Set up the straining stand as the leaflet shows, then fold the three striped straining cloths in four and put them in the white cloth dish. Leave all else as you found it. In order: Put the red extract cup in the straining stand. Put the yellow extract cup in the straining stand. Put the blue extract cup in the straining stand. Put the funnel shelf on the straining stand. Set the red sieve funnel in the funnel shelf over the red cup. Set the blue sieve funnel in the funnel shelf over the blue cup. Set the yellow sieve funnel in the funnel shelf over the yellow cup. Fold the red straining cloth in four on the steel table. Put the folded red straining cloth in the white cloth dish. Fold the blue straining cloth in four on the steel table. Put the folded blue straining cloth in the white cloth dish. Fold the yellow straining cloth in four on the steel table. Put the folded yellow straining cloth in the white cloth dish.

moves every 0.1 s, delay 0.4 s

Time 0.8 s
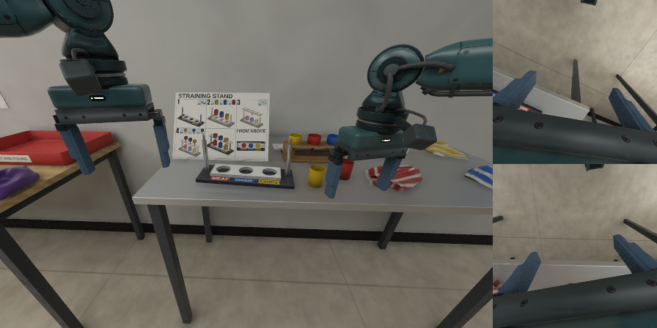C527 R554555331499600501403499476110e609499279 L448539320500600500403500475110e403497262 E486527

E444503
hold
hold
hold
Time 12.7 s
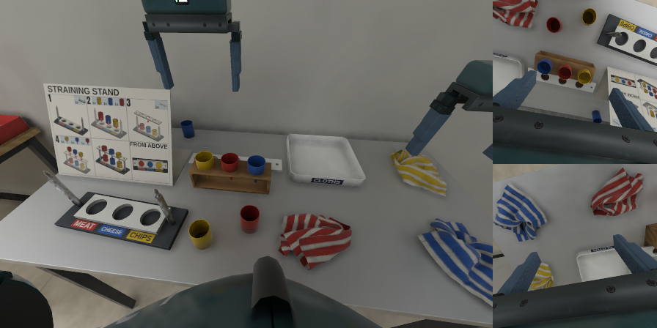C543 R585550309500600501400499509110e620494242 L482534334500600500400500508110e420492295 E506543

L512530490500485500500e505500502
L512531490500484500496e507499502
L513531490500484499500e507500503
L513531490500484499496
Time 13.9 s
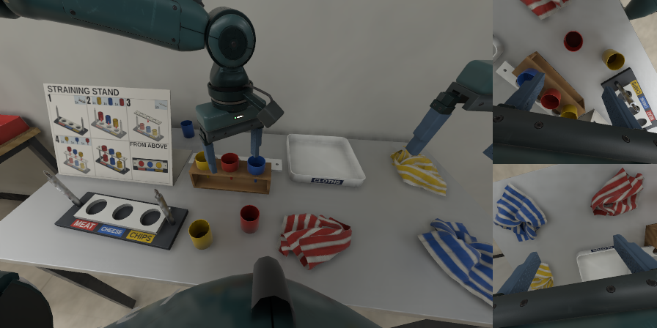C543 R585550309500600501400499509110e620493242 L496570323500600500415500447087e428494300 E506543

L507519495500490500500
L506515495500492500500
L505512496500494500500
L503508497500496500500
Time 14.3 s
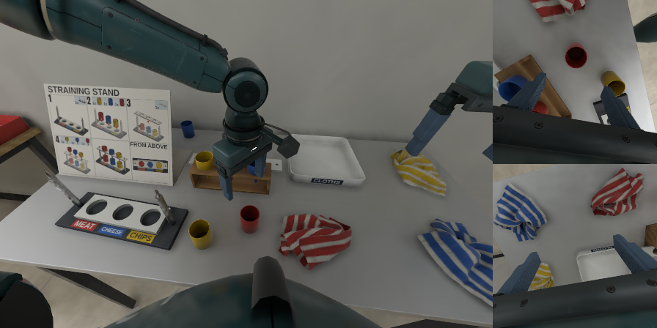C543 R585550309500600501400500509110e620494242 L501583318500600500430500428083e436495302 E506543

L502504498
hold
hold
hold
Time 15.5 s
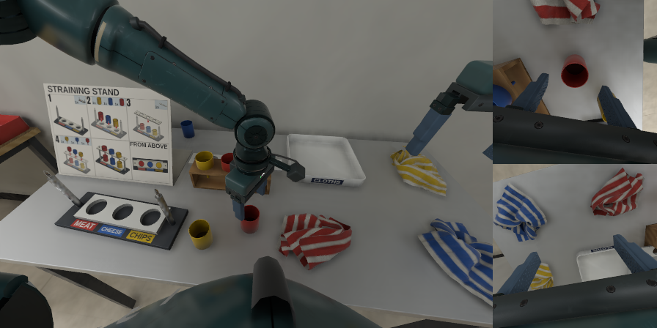C543 R585550309500600501400499510110e620493242 L504597316500600500442500419076e444498305 E506543

L500515500
L500511500
hold
L500501500
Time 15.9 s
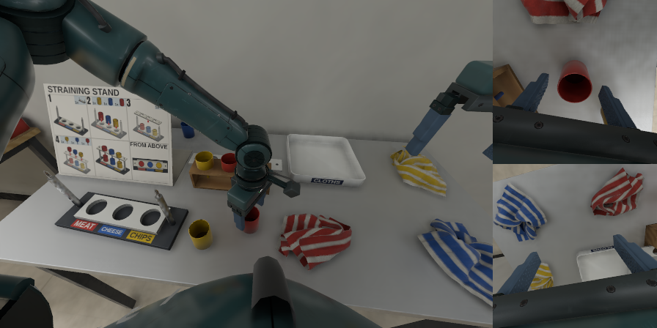C543 R585550309500600501400499509110e620494242 L504608316500600500442500419076e448503308 E506543

hold
hold
L500500500500500500497
hold
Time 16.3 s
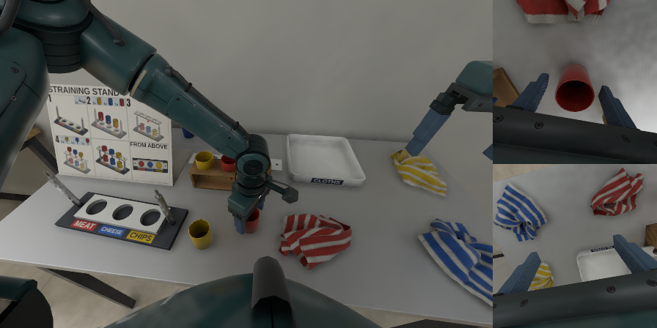C543 R585550309500600501400499509110e620494242 L504612316500600500442500419076e450506310 E506543

L500500500500500500497
hold
L500500500500500500497
hold
L500500500500500500497
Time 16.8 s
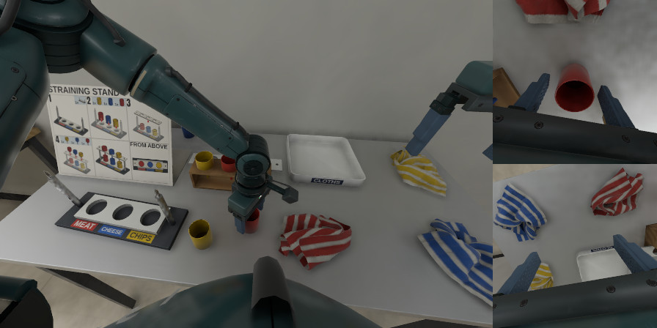C543 R585550309500600501400499509110e620494242 L504612316500600500442500419070e450506310 E506543

hold
L500500500500500500497
hold
L500500500500500500497
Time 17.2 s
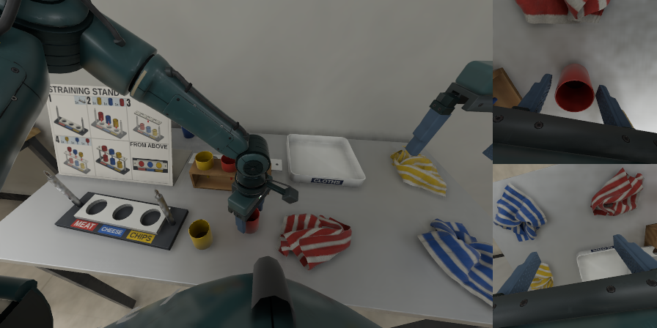C543 R585550309500600501400499509110e620494242 L504612316500600500442500419064e450506310 E506543

hold
L500500500500500500497
hold
L500500500500500500497
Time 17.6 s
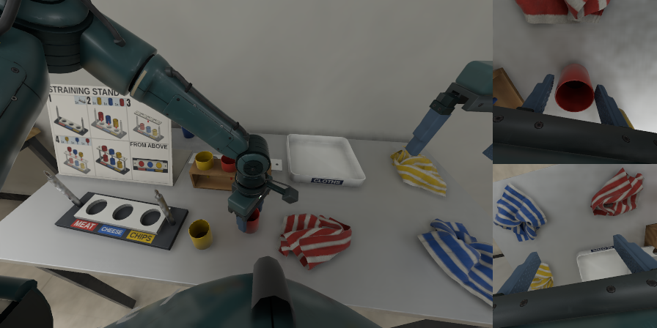C543 R585550309500600501400499509110e620494242 L504612316500600500442500419058e450506310 E506543

hold
L500500500500500500497
hold
L500500500500500500497
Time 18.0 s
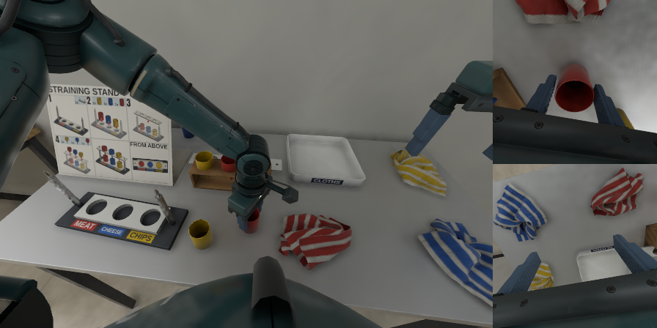C543 R585550309500600501400499509110e620494242 L504612316500600500442500419052e450506310 E506543

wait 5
L499494500
L498487501
L496479501
L496473500
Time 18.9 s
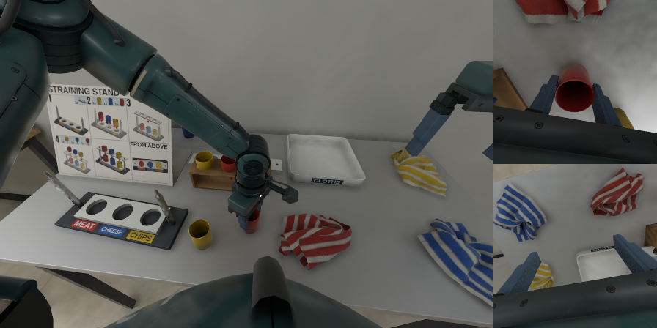C543 R585550309500600501400499509110e620494242 L504612316500600500442500419049e450506310 E506543

L494465500e483481488
L493460500e481480486
L492458501e479482485
L491459501e479484485
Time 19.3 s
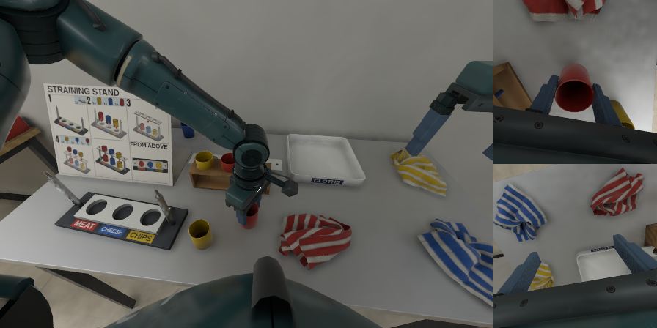C543 R585550309500600501400499509110e620494242 L503605316500600500442500419049e447503308 E506543

L485463501
L478467502500499500500
L470474503500497500500
L464478504500496500500
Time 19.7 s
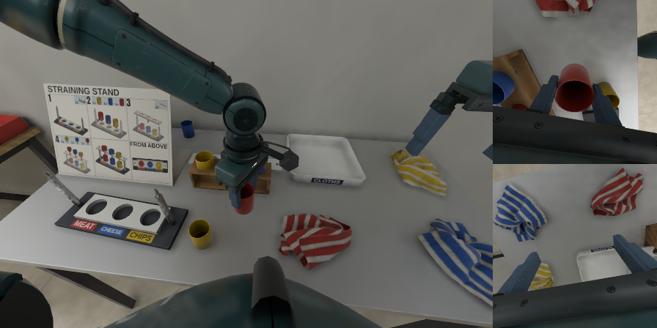C543 R585550309499600501400499510110e620493242 L500587316500600500442500419049e438494303 E506543

L461480504500496500500e464497480
L461480504500496501500e462504482
L461482503500497501500e460513485
L459484504500496500500e461515483
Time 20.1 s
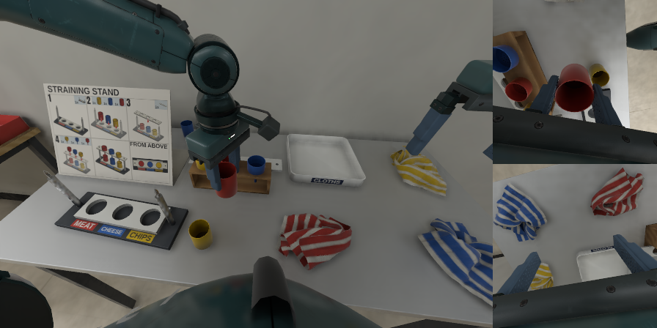C543 R585550309499600501400499509110e620494242 L489573317500600500444500417049e425490296 E506543

L458488504500495500500e462520484
L458493504500495501500e465524486
L457497505500494501500e467528486
L456499505500493501500e469528484
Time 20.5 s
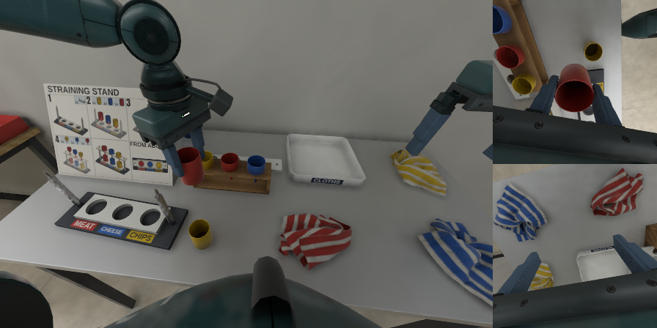C543 R585550309499600501400499509110e620494242 L471565319501600500449501414049e407492288 E506543

L456500505500493501500e474523481
L456500505500493500500
L456500505500494500500e478527482
L455500504500494501500e481527483
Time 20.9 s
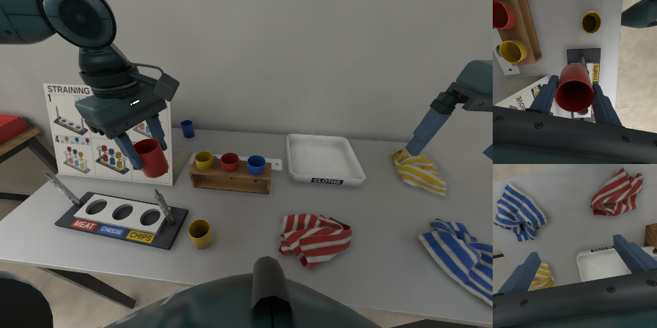C543 R585550309499600501400499509110e620494242 L452562320501600500457501410049e391503280 E506543

L455501505500493501500
L456501505500493501500
L458504504500494501500
L460509504500495500500
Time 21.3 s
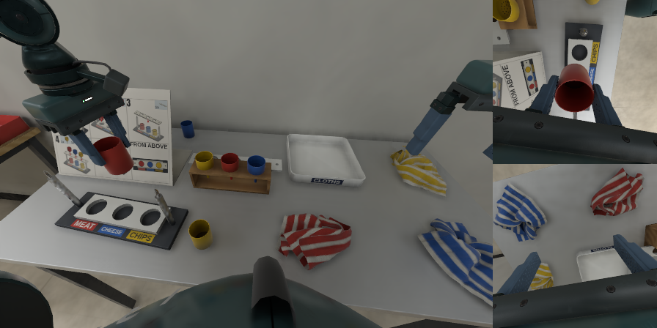C543 R585550309499600501400499509110e620494242 L433562322501600500466500406049e380515272 E506543

L462517504500495500500
L465523504500496501500
L469528504500497501500
L475530504500498500500
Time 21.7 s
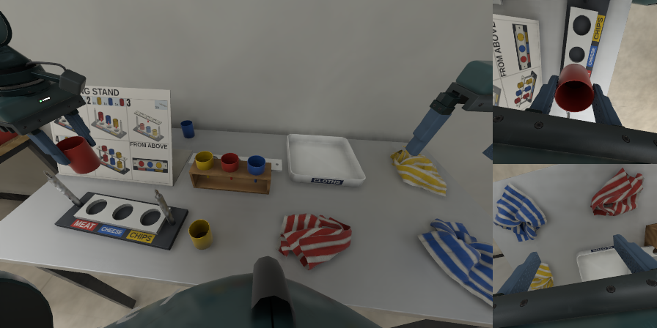C543 R585550309499600501400499509110e620494242 L414564324500600500475500403049e374525264 E506543

L483530502
L490529501
L496525501
L498521501
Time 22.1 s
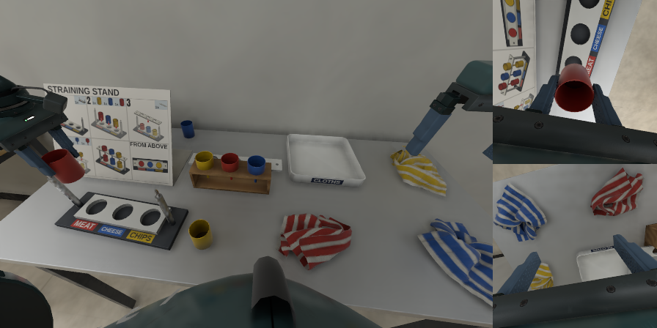C543 R585550309499600501400499509110e620494242 L399574326500600500481500402049e371534258 E506543

L499517500
L500512500
L500506500
hold
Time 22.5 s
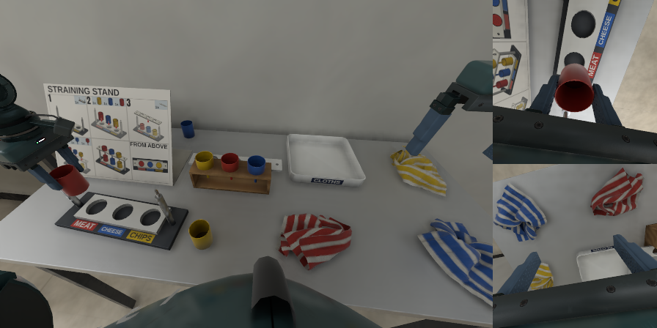C543 R585550309500600501400499509110e620494242 L395586326500600500481500402049e370538256 E506543

hold
L501503500
L501508500
L501513500
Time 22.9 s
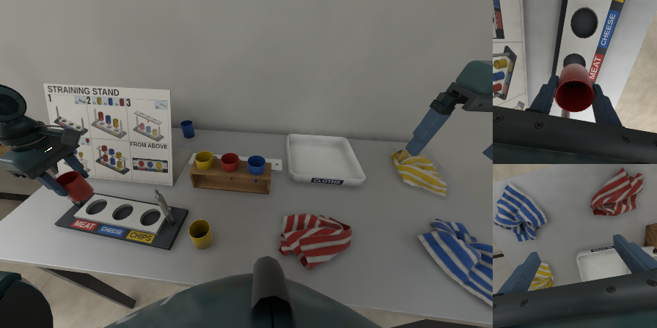C543 R585550309500600501400499509110e620494242 L395591326500600500481500402049e370539255 E506543

L501516501
L501516501
L501514500
L501511500
L501508500
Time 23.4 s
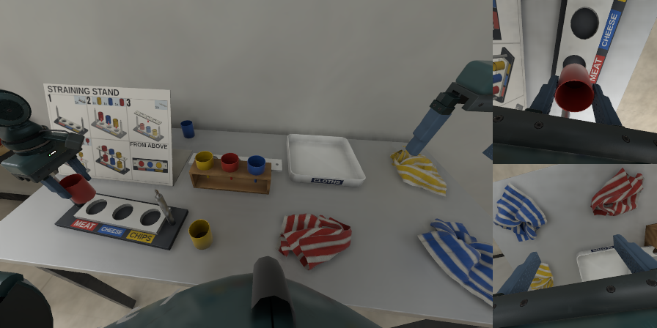C543 R585550309500600501400499509110e620494242 L395594326500600500481500402049e370539255 E506543

L500504500
hold
hold
L500503500
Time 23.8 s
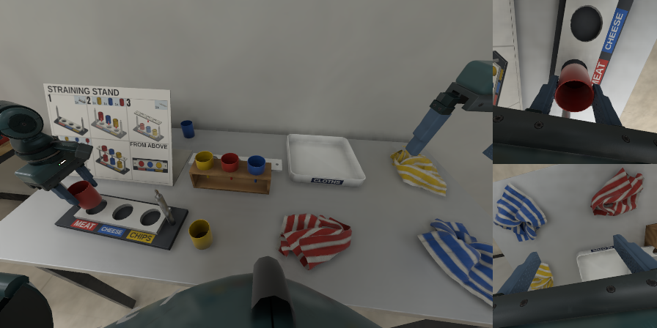C543 R585550309500600501400499509110e620494242 L395600326500600500481500402049e370539256 E506543

L500506500
L500508500
L500510500
L500511500
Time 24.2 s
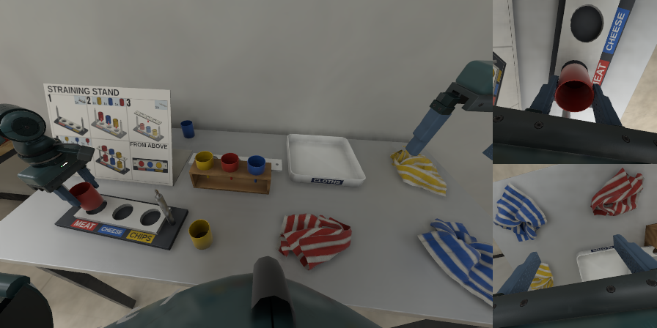C543 R585550309500600501400499509110e620494242 L395602326500600500481500402049e370539256 E506543

L500509500
L500507501
L500505501
L500503500
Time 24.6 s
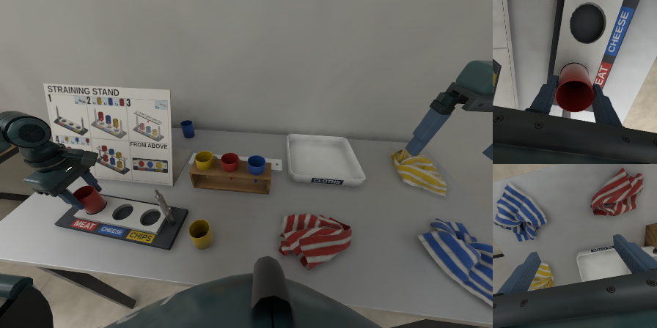C543 R585550309500600501400499509110e620494242 L396606326500600500481500402049e370539257 E506543

hold
hold
L500502500500499500525
hold
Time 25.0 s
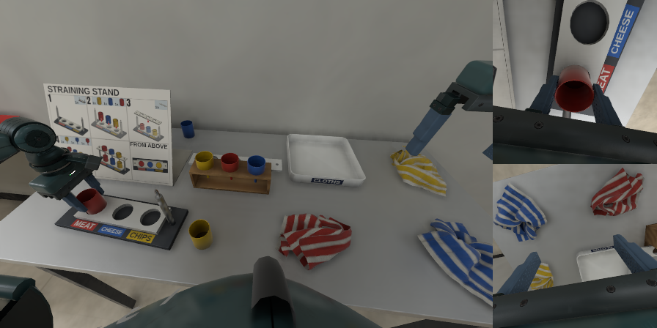C543 R585550309500600501400499509110e620494242 L395608326500600500481500402049e370539257 E506543

hold
hold
hold
hold
hold
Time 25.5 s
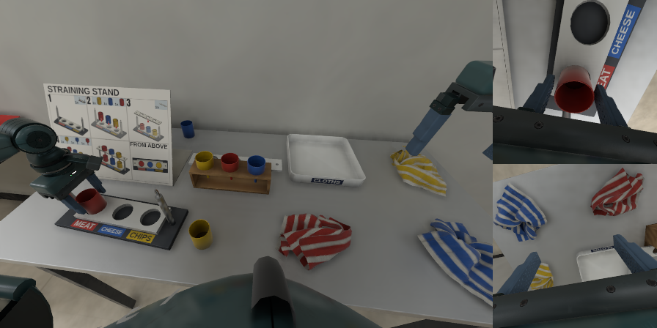C543 R585550309500600501400499509110e620494242 L396609326500600500482500402064e370539257 E506543

hold
L500493500
L500486500
L500479500
L500473499
L503466499500501500500
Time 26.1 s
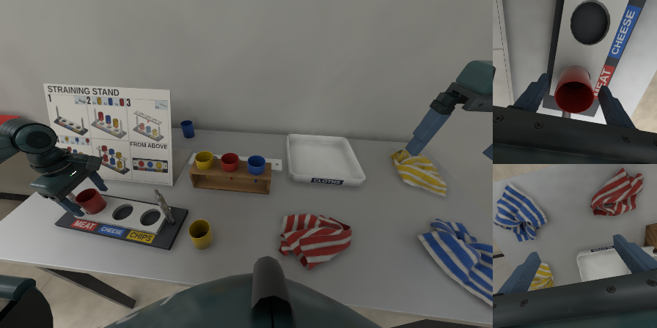C543 R585550309500600501400499509110e620494242 L396609326500600500482500402074e370539257 E506543

L507462498
L514462497500503500500
L522464496500504500500
L527466495500505500500
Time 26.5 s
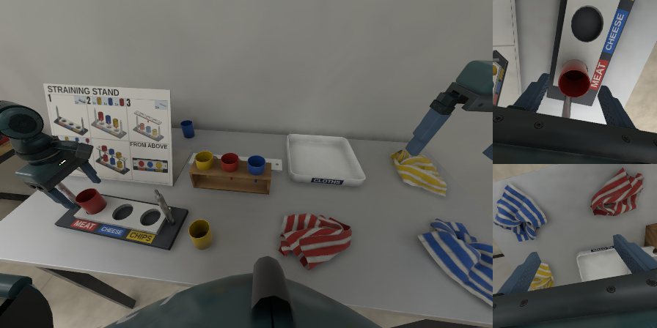C543 R585550309500600501400499509110e620494242 L396598326500600500482500402074e370539256 E506543

L530469495500506500500
L534479493499508500500
L538488491499511500500
L541495489500513500500
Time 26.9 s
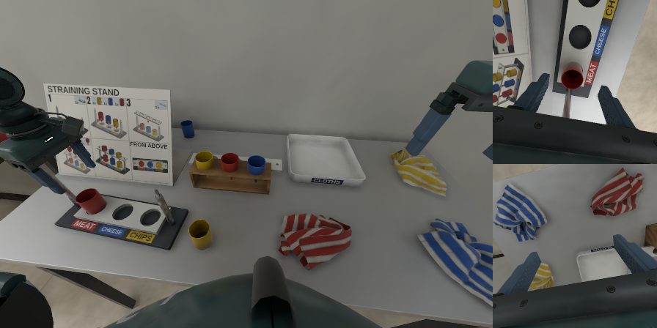C543 R585550309500600501400499509110e620494242 L403581325500600501477501403074e370537257 E506543

L543498489500514500500
L544499489500513500500
L544499489500513499500
L543499489499514499500
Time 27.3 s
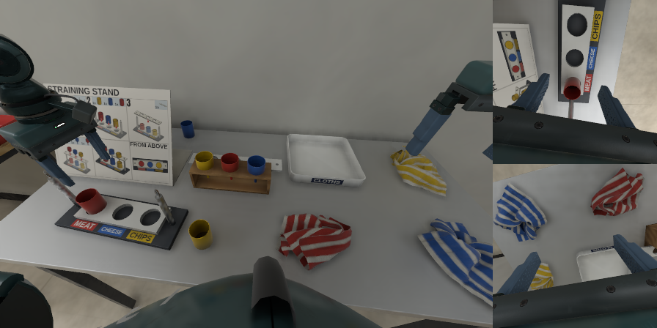C543 R585550309500600501400500509110e620494242 L419573321500600500463500407074e372531263 E506543

L543500489499514500500
L544500489500513500500
L543500488500513499500
L541505487500513499500
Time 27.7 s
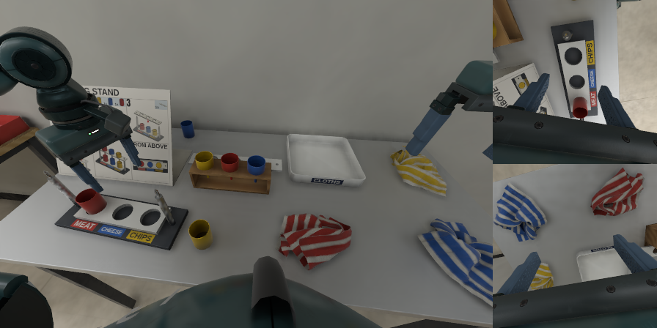C543 R585550309500600501400500509110e620493242 L438572317500600500445500417074e376525272 E506543

L539510487500512499500
L535517487500511499500
L531522487500510499500e525495522
L522525491500507500500
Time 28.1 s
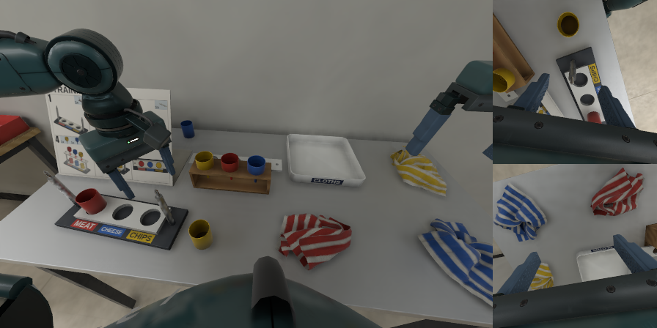C543 R585550309500600501400500509110e620493242 L457573311500600500429500430074e385518284 E506543

L513525495500504500500
L505524498
L501521499
L500516500
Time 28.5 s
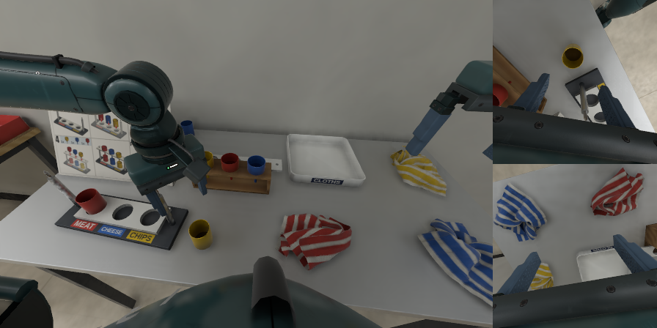C543 R585550309500600501400500509110e620494242 L472581306500600500418500442074e397515295 E506543

L500512500
L500507500
hold
hold
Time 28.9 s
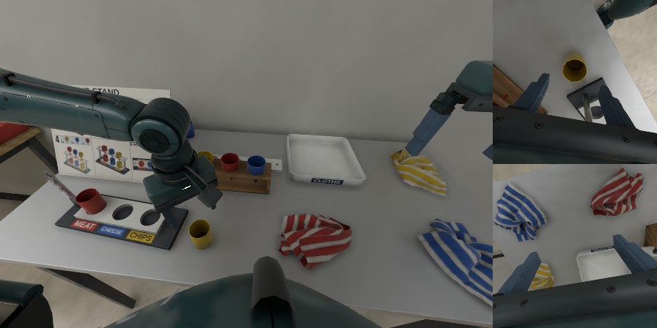C543 R585550309500600501400500509110e620494242 L474591305500600500417500444074e401518300 E506543

hold
L500504500
L500509500
L500515500
L500519500
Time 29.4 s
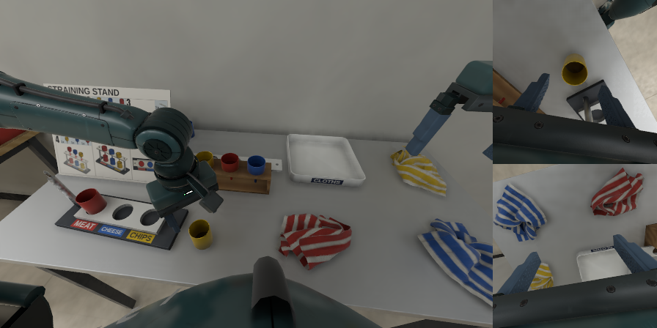C543 R585550309500600501400499509110e620494242 L474593305500600500417500444074e401520301 E506543

L500521500
L500522500e504508505
L500520500
L501516500
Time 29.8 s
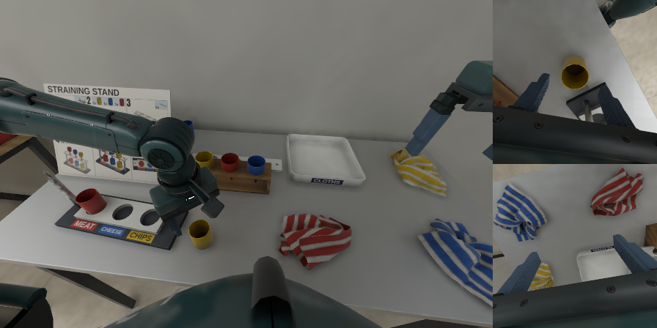C543 R585550309500600501400499509110e620494242 L474598305500600500417500444074e402522302 E506543

L501512500
L500508500
L499504500
L500501500
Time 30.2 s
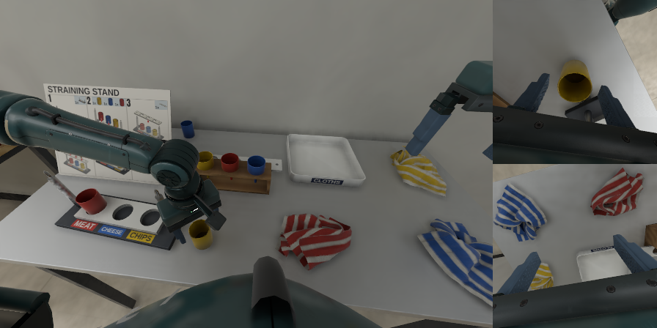C543 R585550309500600501400499509110e620494242 L474608305500600500417500444074e404526304 E506543

L500500500
hold
L500500500500500500497
hold
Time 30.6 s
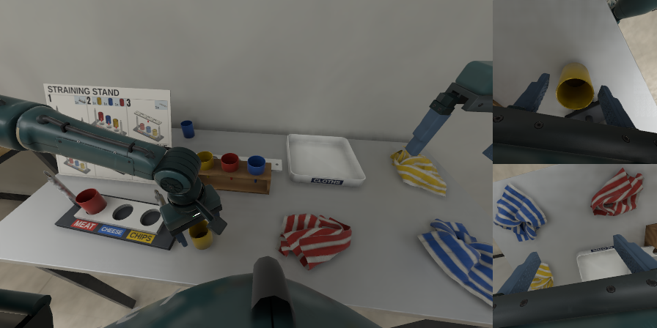C543 R585550309500600501400499509110e620494242 L474611305500600500417500444074e404528305 E506543

L500500500500500500497
hold
L500500500500500500497
hold
L500500500500500500497
hold
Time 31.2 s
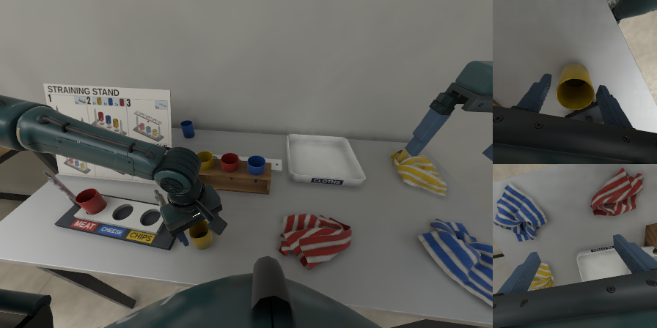C543 R585550309500600501400499509110e620494242 L474611305500600500417500444068e404529305 E506543

L500500500500500500497
hold
L500500500500500500497
hold
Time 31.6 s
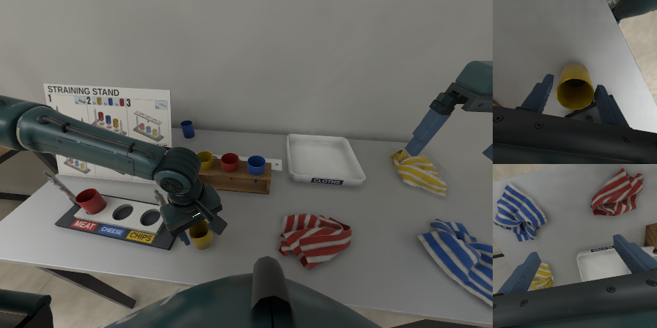C543 R585550309500600501400499509110e620494242 L474611305500600500417500444062e404529305 E506543

L500500500500500500497
hold
L500500500500500500497
hold
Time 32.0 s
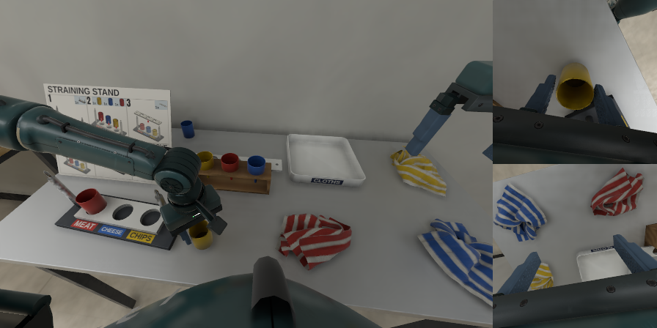C543 R585550309500600501400499509110e620494242 L474611305500600500417500444056e404529305 E506543

L500500500500500500497
hold
L500500500500500500497
hold
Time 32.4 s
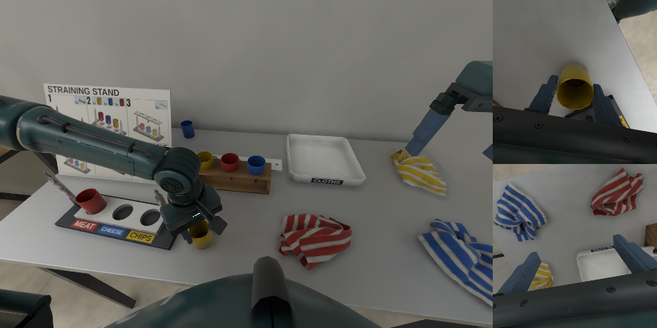C543 R585550309500600501400499509110e620494242 L474611305500600500417500444050e404529305 E506543

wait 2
L500494500
L500487500
L499479500
L499472500
L499464500e494479490
L499460500
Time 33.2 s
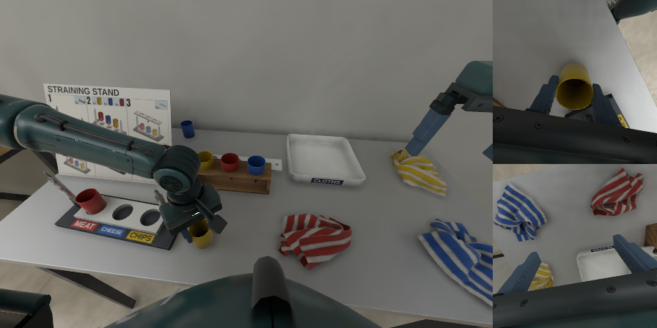C543 R585550309500600501400499509110e620494242 L474609305500600500417500444048e404528305 E506543

L499457500
L498456501
L492458502
L486461504
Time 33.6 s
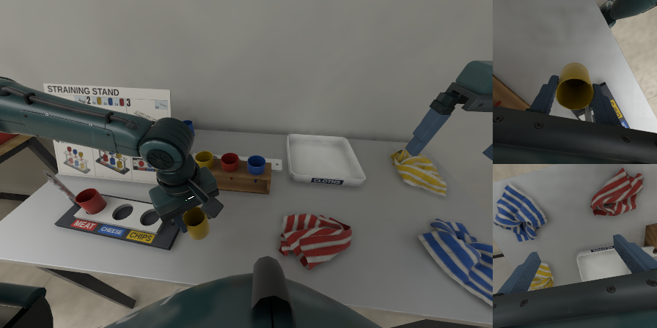C543 R585550309500600501400499510110e620493242 L474595305500600500417500444048e402521302 E506543

L480464506
L475467508
L469477510e479501477
L464487512
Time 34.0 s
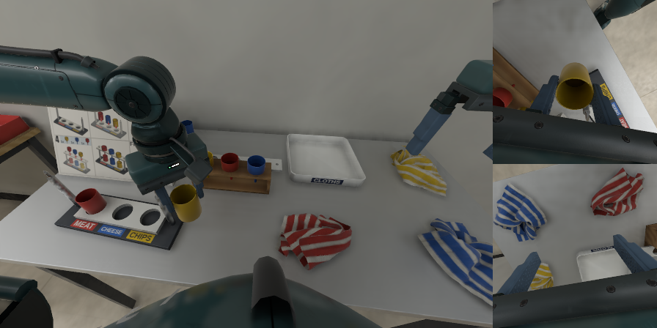C543 R585550309499600501400499509110e620493242 L471576305500600500417500444048e398514296 E506543

L461494513
L460500514
L463510514
L469520513
